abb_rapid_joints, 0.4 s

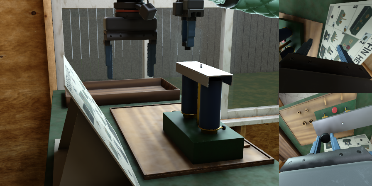R joints 102 4 -87 82 -79 96 -124, 741 243 299, 0 0 -100, -40 92 -1, 30. L joints 113 57 -110 84 101 -91 -41, 853 513 256, 1 0 -100, 91 42 1, 83. Torso joints 613. Camera 690 1215 388, 19 -95 -24, -98 -20 -1
T_ROB_R: MoveAbsJ [102.2,3.9,-86.7,82.4,-79.2,95.5,-124.4], vmax, fine, tool0;
T_ROB_R: g_MoveTo 30.4;
T_ROB_L: MoveAbsJ [113.1,57.5,-109.9,83.9,101.3,-90.5,-40.7], vmax, fine, tool0;
T_ROB_L: g_MoveTo 82.9;
Set_torso [613.5];

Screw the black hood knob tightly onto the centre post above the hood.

T_ROB_R: MoveAbsJ [101.1,-0.7,-86.1,82.5,-80.1,94.7,-132.8], vmax, fine, tool0;
T_ROB_R: g_MoveTo 20.1;
T_ROB_L: MoveAbsJ [113.1,57.4,-109.9,83.9,101.3,-90.6,-40.6], vmax, fine, tool0;
